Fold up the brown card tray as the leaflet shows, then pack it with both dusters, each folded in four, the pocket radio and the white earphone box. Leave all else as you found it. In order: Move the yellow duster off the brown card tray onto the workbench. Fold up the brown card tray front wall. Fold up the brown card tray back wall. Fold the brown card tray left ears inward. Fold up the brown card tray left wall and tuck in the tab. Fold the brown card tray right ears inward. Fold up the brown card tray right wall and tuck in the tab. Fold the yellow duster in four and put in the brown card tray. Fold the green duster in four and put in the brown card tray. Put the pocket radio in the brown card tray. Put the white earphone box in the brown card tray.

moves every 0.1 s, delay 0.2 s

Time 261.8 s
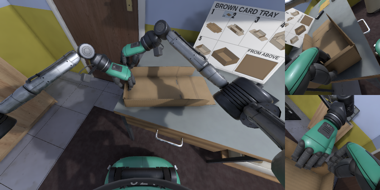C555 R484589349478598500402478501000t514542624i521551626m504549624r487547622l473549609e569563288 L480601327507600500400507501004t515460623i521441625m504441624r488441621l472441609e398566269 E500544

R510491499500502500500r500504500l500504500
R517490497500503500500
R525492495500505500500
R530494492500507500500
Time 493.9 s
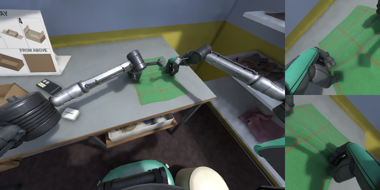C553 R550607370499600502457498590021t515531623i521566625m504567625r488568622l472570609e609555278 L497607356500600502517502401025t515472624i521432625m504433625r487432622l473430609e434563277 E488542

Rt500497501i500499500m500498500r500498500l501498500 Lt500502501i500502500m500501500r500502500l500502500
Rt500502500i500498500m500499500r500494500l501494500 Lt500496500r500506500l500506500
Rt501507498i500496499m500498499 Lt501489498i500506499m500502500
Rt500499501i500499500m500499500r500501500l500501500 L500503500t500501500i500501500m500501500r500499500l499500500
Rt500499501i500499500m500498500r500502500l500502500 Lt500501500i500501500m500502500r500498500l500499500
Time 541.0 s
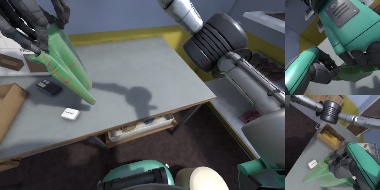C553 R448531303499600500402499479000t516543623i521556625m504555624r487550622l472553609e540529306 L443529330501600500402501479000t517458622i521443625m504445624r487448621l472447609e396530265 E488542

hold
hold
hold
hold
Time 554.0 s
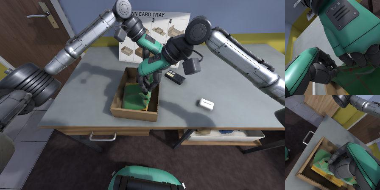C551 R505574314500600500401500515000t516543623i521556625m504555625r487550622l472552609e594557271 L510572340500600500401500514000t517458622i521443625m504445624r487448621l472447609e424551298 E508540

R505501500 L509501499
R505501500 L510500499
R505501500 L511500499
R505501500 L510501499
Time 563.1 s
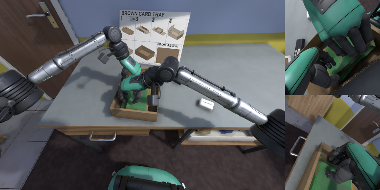C552 R485591314486599504405485526028t515526624i521568626m504568625r487569621l472571609e587568270 L481592341472596507408471525027t515474625i521432626m504432625r487431621l473429609e412552293 E508540

R505485500499496495500t500497500i500503500m500502500r500503500l500502500 L500484501498497490500l500499500
R507485500499496495500m500502500 L499484502498497490500t500501500
R508484500499496495500t500497500i500503500m500504500r500503500l500504500 L498483503498496491500t500501500i500499500r500499500l500499500
R510484500499496496500m500503500 L496484503498496492500
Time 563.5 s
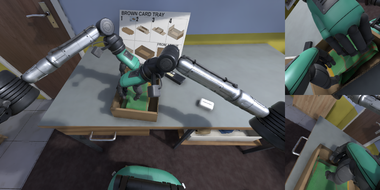C552 R487585314492600502403492522033t515523624i521571626m504571625r487571621l472573609e585563273 L482586342485599504404484522030t515475625i521430626m504430625r487430621l473428609e409552292 E508540

R512484500499497496500t500496500i500504500m500504500r500504500l500504500 L495485503498496493500t500501500m500499500l500499500
R513485500499497496500 L494486503498497493500
R510488500500497497500 L496489503499497494500
R505494500 L497494502
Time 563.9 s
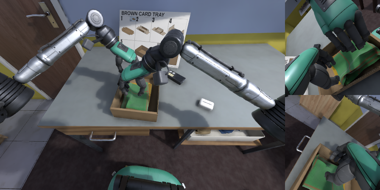C552 R492578314498600501401498517040t515520624i521574626m504575625r487575621l472577609e586559275 L481579343496600501401496517032t515476624i521430626m504430625r487429621l473427609e407551290 E508540

R502498500 L499498500
hold
hold
hold
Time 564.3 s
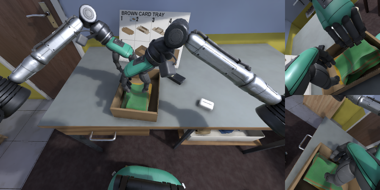C552 R494575314500600501401500515043t515518624i521576626m504576625r487576621l472578609e586558276 L480576344500600500401500515032t515476624i521430626m504429625r487429621l473427609e406551290 E508540

R504501502499502500500 L496500499500498500500
R508500504499505500500t500498500i500501500m500502500r500501500l501502500 L492499498500496500500t500502500i500498500m500499500r500498500l500498500
R513500507500509500500 L487499497500494500500
R517500509501512500500t500498500i500502500m500502500r500502500l500502500 L483498496500492499500m500498500
R521500512500514500500t500498500i500502500m500502500r500502500l500502500 L479497495500490499500t501502500i500499500r500499500l500499500
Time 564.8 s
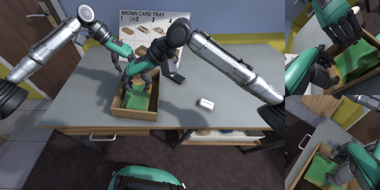C552 R496575315500600500402500519044t515517624i521576626m504577625r487577621l472579609e588557275 L478575343500600500401500511034t514477624i521429626m504429625r487428621l473426609e403551288 E508540

R523499513500516500500t500498500i500503500r500503500l500502500 L476497495500489500500t501502500i500498500m500498500r500498500l500498500
R525499514500517499500t500497500i500503500m500502500r500503500l500503500e517493491 L475498495500489500500t500503500i500498500m500498500
R525499514500518499500m500502500 L474497494500489500500t500502500l500498500
R525499515500518500500t501497500i500503500m500503500r500503500l500503500 L474497494500488500500t500503500i500498500m500497500r500498500l500498500
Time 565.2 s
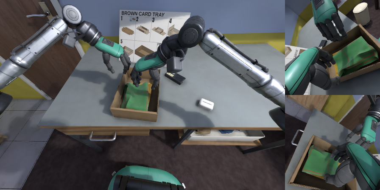C552 R505574320500600500408500540049t515515624i521579626m504579625r487579621l473581609e595556271 L469574342500600500400500497038t515479624i521427626m504427625r487426621l473424609e394550281 E508540

R525500515500518500500i500502500r500502500 L474497494499488500500
R525501515500517500500t500497500i500503500m500503500r500503500l500503500 L475497495499488500500t500503500i500497500m500497500r500497500l500497500
R523501515500517500500 L477498495500489500500
R520501514500518500500t500497500i500502500m500502500r500502500l500502500 L479498495500489500500t500502500i500498500m501498500r500497500l500498500
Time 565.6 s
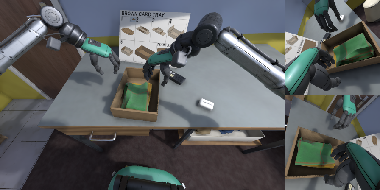C551 R516574326500600500421500562054t515512624i521582626m504582625r487582621l472585609e600555267 L458572339501600500402501480043t515482624i521424626m504424625r487424622l473422609e386547272 E508540

R517502514500518500500i500502500m500502500r500502500 L481498494500490500500t500502500i500498500l500498500
R514504514500518500500t500498500l500501500 L484498494500490500500m500498500
R513505515500518500500t500498500i500502500m500502500r500502500l500501500 L486499494499491500500t500502500i500498500r501498500l500498500
R511505514500518500500l500501500 L487499495499492500500
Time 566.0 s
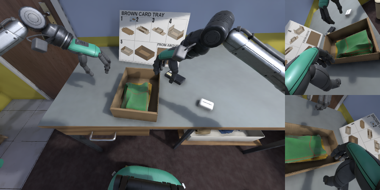C551 R524574332500600500440500580060t515509624i521584626m504584625r487585621l472587609e602555265 L450571337501600500406501465048t515484624i521422626m504422625r487421621l473419609e380542263 E508540

R510505514501518499500t500498500i500502500m500502500r500502500 L487499495500492500500t500502500i500498500m500498500r500498500l500498500
R510505514501518499500l500501500 L488500495500491500500
R510505514500518500500t500498500i500502500m500502500r500502500l501500500 L488500494500491500500t500502500i500498500m500498500r500498500
R510505514500518500500l501501500 L488499494500492500500r500499500
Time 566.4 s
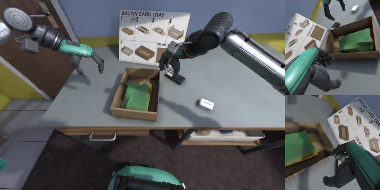C552 R529576338500600501462499593064t515508624i521586626m504586625r487587621l472588609e601555266 L444570335501600500411500454052t515486624i521420626m504420625r488419621l473417609e377538257 E508540

R510505515501517500500t500498500i500502500m500502500r500502500l500502500e495497506 L487499495500492500500t500502500i500498500m500499500r500498500l500499500
R510505515501517500500e495497506 L487499495500491500500m500499500r500499500
R510505514500518500500t500498500i500502500m500502500r500502500l500502499e493498507 L487499495500491500500t500502500i500498500m500498500r500498500l500498500
R510505514500518500500 L488499494500491500500
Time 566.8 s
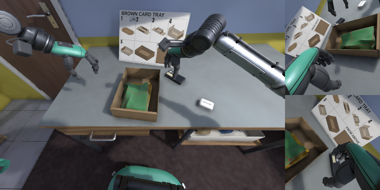C552 R533577344500600501487499599067t515506624i521588626m504588625r487589621l473590609e599555268 L439570333501600500418501443055t515488624i521418626m504418625r487418621l473416609e374533250 E508540

R510505514500518500500t500498500i500502500m500502500r500502500 L488499494500491500500t500502500i500498500m500498500r500498500l500498500
R509506514500518500500 L488500494500492500500
R510506514501518500500t500498500l499505499 L487500495500492500500t500502500m500498500r500498500l500499500
R510506515501518499500i500501500 L487500495499492500500i500499500r500499500
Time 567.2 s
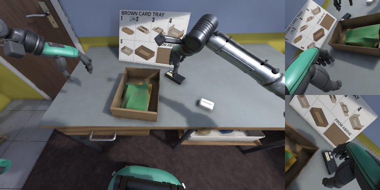C552 R537579350500600501513499599071t515504624i521590626m503590625r487591621l474589609e595555271 L434568331501600500426501433059t515490624i521416626m504416625r487416621l473413609e373527243 E508540

R510506514500517499500t500498500i500501500m501502500r500501500 L488499495499492500500t501502500i500498500m500498500r500498500l500499500
R509507514500517500500i500501500 L489499495500492500500r500499500e499494486
R508509513500516500500i500501500r500502500l500501500 L490499495500492500500r500499500l500499500e500494488
R507511512500515500500 L491499496500493501500t500501500
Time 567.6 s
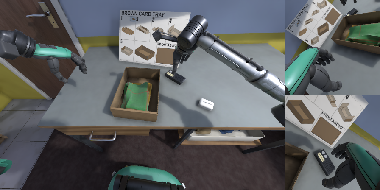C552 R541581356501600501537499593074t515502624i521591626m504591625r487592621l472593608e590555275 L429568329501600500434500425062t515492624i521415626m504414625r487414621l473412609e372523237 E508540

R506513512500513500500t500499500i500502500m500501500l500501500 L492501496500494501500i500499500m500499500r500499500l500499500
R505516511500512500500i500501500 L494500497500495500500
R504517510501511500500t500499500i500501500r500501500l500501500 L495500496500495500500t500501500r500499500l500499500
R503518510501510500500t500499500 L495500497500496500500r500499500
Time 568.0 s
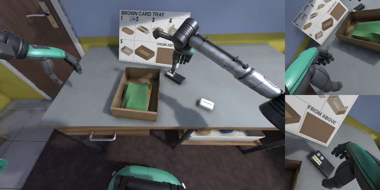C552 R544585361501600501556499583076t515501624i521593626m504593625r487593621l472594607e585556277 L425568327500600500442500419064t515493625i521414626m504414625r487413621l473411609e372520233 E508540

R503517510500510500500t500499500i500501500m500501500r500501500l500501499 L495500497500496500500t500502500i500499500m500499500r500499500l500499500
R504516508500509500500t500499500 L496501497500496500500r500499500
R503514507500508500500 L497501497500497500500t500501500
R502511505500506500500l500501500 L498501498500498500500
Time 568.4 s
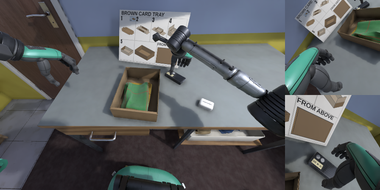C552 R546592365501600501568499574078t515500624i521593626m504593625r487594621l472594607e580557279 L423567326500600500447500415066t515494625i521413626m504413625r487412621l473410609e373518230 E508540

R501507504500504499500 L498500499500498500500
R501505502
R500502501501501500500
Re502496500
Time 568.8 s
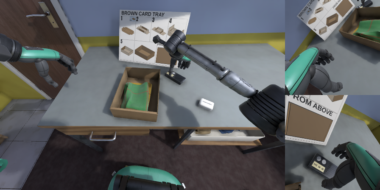C552 R547596367502600501573498568079t515500624i521594626m504594625r487594621l472596607e577558280 L422567325500600500450500413067t515494625i521412626m504412625r487412621l473410609e373518229 E508540

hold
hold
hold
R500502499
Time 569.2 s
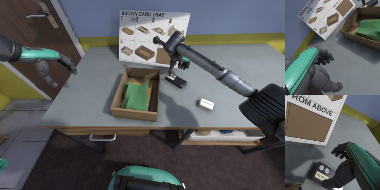C551 R547596367502600502573498568079t515500624i521594626m504594625r487594621l472596607e577557280 L422567326500600500450500413067t515494625i521412626m504412625r487412621l473410609e373518229 E508540

R500502497
R501504494
R502506490499499500500t500501500l500499500 L500501499
R502508488
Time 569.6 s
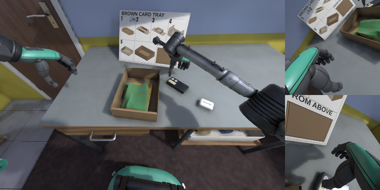C551 R547597367502600502573498568079t515500624i521594626m504594625r487594621l472596607e578558279 L422567326500600500450500413067t515494625i521412626m504412625r487412621l473410609e373518229 E508540

R502508487i500499500m500499500r500499500
R502509488l500499501
R502509489l500500501
R501510493500499501500l500498501
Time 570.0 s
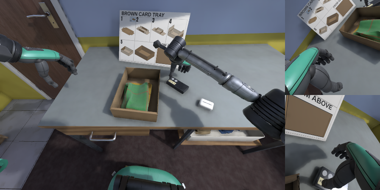C551 R547600362502600501573498569078t515501624i521593626m504593625r487594621l472594607e582560277 L422567325500600500450500413067t515494625i521412626m504412625r487412621l473410609e373518229 E508540

R501510496l500499500
R500511499l500501500
R499511499t500501500i500499500m500499500
R499515499
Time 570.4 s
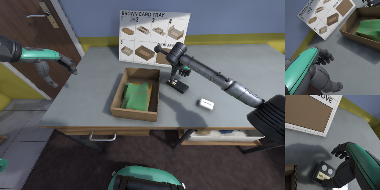C551 R548603359501600501572498569077t515501624i521593626m504593625r487593621l473591609e583562275 L422567325500600500450500413067t515494625i521412626m504412625r487412621l473410609e373518229 E508540

R500518499499500499500t501502501
R501518499t502504501
hold
R502516500t503508501
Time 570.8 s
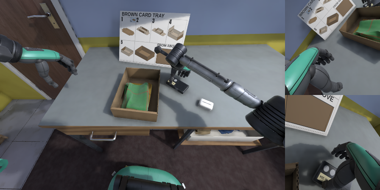C551 R547604360499600500572501569080t513497624i521592626m504592625r487593621l472594607e583563276 L422567326500600500450500413067t515494625i521412626m504412625r487412621l473410609e373518230 E508540

hold
Rt503509502
hold
Rt504505502
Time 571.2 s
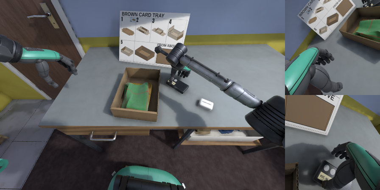C551 R548604360498600499572502569075t514502624i521592626m504592625r487593621l472594607e583563276 L422567326500600500450500413067t515494625i521412626m504412625r487412621l473410609e373518230 E508540

R501515499t504505501
R501514499t504504501i500501500m500501500
R501510500
R501505500t504502501r500501500l500501500
R501500500
R501495500t504500501i500501500m500501500l500501499
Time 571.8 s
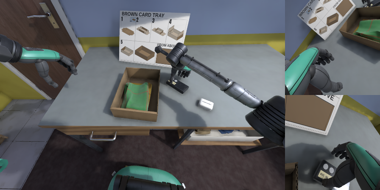C551 R548604359499600499572502569075t515502625i521593626m504593625r487593621l472594607e583563276 L422567326500600500450500413067t515494625i521412626m504412625r487412621l473410609e373518230 E508540

R500492500t503500500
R500490500t501499500
R500493500t497497499
R500497500
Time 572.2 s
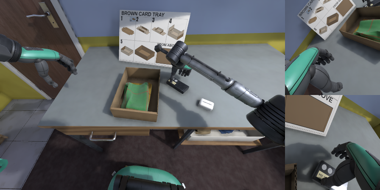C552 R548601359501600500572499569076t518503625i521594626m504594625r487594621l473592608e583562275 L422567325500600500450500413067t515494625i521412626m504412625r487412621l473410609e373517229 E508540

hold
hold
R500501500
hold
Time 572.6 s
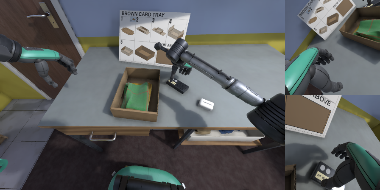C551 R548599359501600500572499569079t515500625i521594626m504594625r487594621l473592608e583561276 L422567325500600500450500413067t515494625i521412626m504412625r487412621l473410609e373518229 E508540

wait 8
R500501499
R500501498
R500502494e506498499
R500502490
R501502487
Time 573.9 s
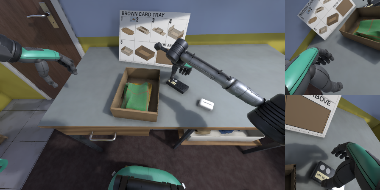C552 R548599358501600500572499569079t515500625i521594626m504594625r487594621l473592608e584561275 L422567325500600500450500413067t515494625i521412626m504412625r487412621l473410609e373517229 E508540

R501502487
R501504488
R501505490
R500506494
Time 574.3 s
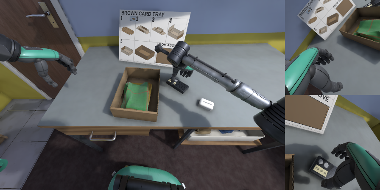C552 R548600353501600501572499569079t515500625i521594626m504594625r487594621l473592608e587562273 L422567325500600500450500413067t515494625i521412626m504412625r487412621l473410609e373517229 E508540

R500506497
R500505498
hold
hold
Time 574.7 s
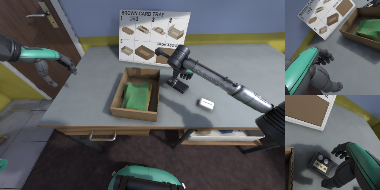C552 R548601351501600501572499569079t515500625i521594626m504594625r487594621l473592608e588563272 L422567325500600500450500413067t515494625i521412626m504412625r487412621l473410609e373517229 E508540

hold
R500502500
R500503500t500501500l499503499
R500505500t500504500i500499500m500499500
R500507499t500501500r500499500l499502499
R500509499t500503500
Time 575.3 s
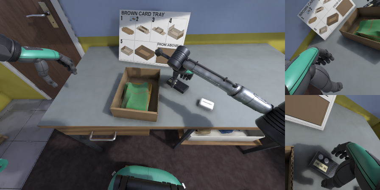C552 R548602351501600500572499569078t516500625i521594626m504594625r487594621l473593608e588564272 L422567325500600500450500413067t515494625i521412626m504412625r487412621l473410609e373517229 E508540

R500510500t500508500i500496500m500497500r500498500l500499500
R500509500t499501500i500501500m499500500
R500508500t499498500i500499500m500499500
R500506500
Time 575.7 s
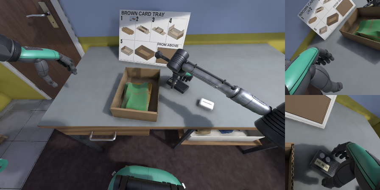C552 R548605351501600500572499569070t516506625i521591626m504592625r487593621l472594607e588565271 L422567325500600500450500413067t515494625i521412626m504412625r487412621l473410609e373517229 E508540

R500504500
hold
hold
hold
